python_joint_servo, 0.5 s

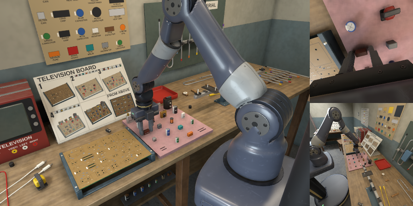R joints 3 50 92 0 38 13, 502 -23 18, 0 0 -100, -28 -96 0, 38. Torso joints 525. Base. Camera -31 540 564, 57 -67 -47, -78 -63 -4
arm.servo_j([0.054, 0.865, 1.613, 0.003, 0.658, 0.230])
arm.gripper.move(0.038)
torso.move(0.525)
base.move(0.000, 0.000, 0.000)

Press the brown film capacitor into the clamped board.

arm.servo_j([0.054, 0.867, 1.612, 0.002, 0.658, 0.231])
arm.gripper.move(0.002)
